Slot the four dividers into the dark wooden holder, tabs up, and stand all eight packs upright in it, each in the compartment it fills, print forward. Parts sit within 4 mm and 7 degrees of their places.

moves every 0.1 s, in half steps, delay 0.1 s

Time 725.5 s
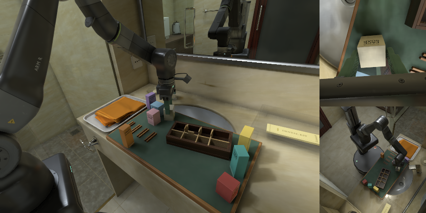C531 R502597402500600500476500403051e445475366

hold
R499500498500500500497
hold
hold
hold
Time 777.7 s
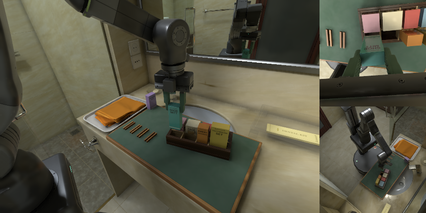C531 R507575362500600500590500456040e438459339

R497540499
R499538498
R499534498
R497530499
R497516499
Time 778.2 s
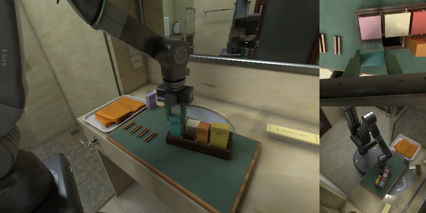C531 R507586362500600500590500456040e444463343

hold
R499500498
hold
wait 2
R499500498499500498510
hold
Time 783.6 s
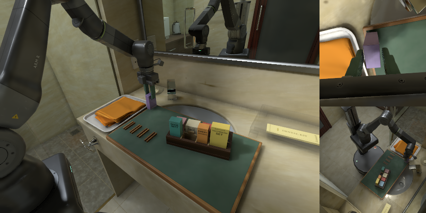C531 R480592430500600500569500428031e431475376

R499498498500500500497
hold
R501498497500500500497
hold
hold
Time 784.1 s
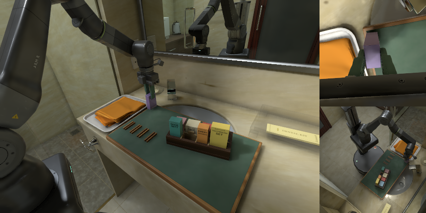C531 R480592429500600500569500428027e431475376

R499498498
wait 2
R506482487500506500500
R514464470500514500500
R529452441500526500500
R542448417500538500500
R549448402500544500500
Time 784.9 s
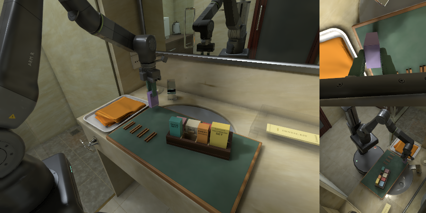C531 R486583418500600500554500416027e432469367

R551450401500546500500
R551452401500548500500
R550454400500548500500
R551452401500546500500
R551452401498546501500
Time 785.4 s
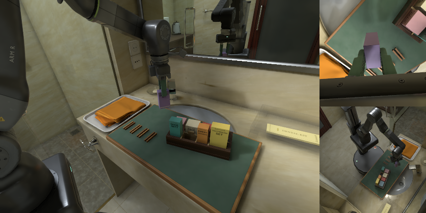C531 R500570391500600501512501401027e434461350

R551454401497546499500
R549454402499546498500
R548458403499546498500
R546466409500544500500
R539486423500536500500
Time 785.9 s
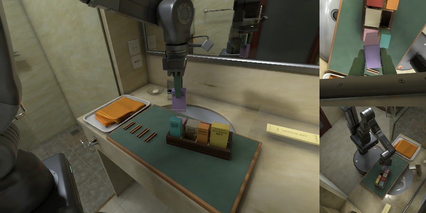C531 R514559365500600500469500405027e436458337

R529502441499528498500
R516518466497516499500
R505526485498506501500
R500518496500502500500
hold
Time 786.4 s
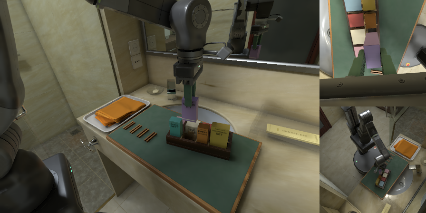C531 R518563356500600500456500410027e440459335

hold
hold
hold
hold
R497498502
hold
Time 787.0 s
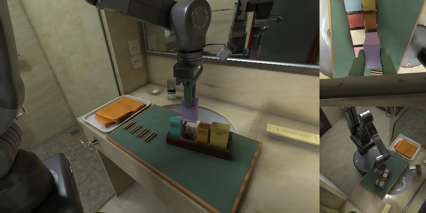C531 R518563356500600500456500410027e440459335

hold
R497500499
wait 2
R497520499
R497542499500502500500
R498562501
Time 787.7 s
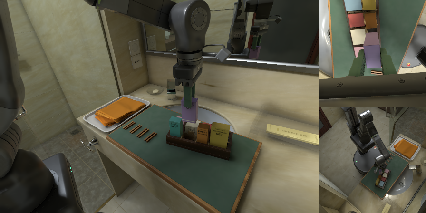C531 R518566356500600500456500410027e442460336

R497570499
R497562499
R499546498
R499538498
R499536498
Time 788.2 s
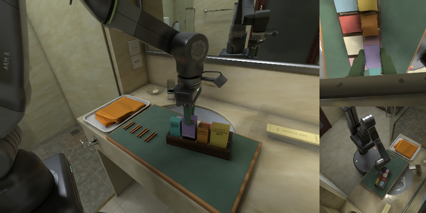C531 R518582356500600500455500411027e449465340

R497534499
R497528499
R497516499
hold
hold
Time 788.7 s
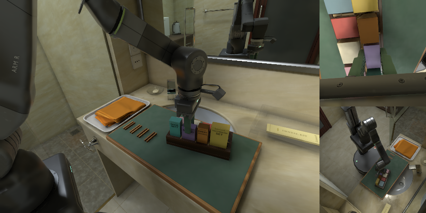C531 R518589356500600500455500411027e452467342

R498500501500500500509
hold
hold
hold
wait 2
R499476498
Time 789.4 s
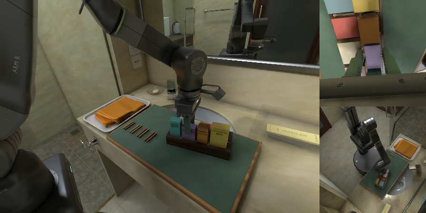C531 R518590357500600500455500411036e452467342

R499450498
R496422498
R491406496500500500540
R470408490500500500540
R445418480500500500540
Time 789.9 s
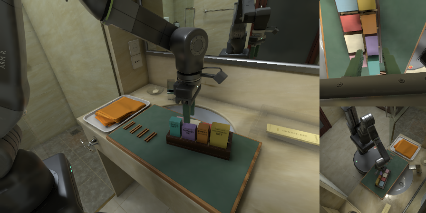C531 R516572356500600500455500411036e440459336

R421434472500500500540
R406450465500500500540
R406460465500500500540
R417466470498500501534
R438474478
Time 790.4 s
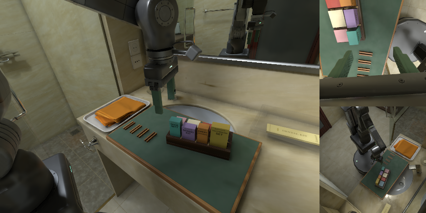C531 R494557348501600500455500411090e416449325

R460484485
R481494493
R494498499
hold
hold
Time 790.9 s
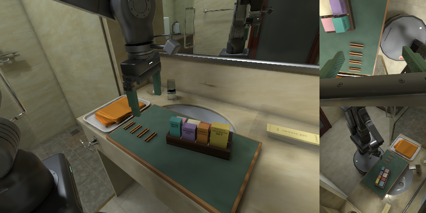C531 R487554346500600499455500411110e411448322

hold
hold
hold
hold
hold
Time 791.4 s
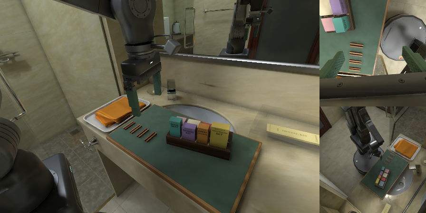C531 R487554346500600499455499411110e411448322

hold
hold
hold
hold
hold
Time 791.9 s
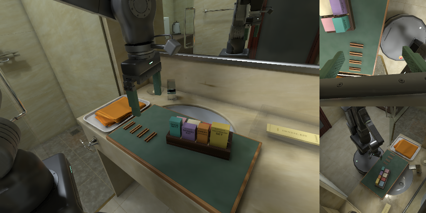C531 R487554346500600499455499411110e411448322

done
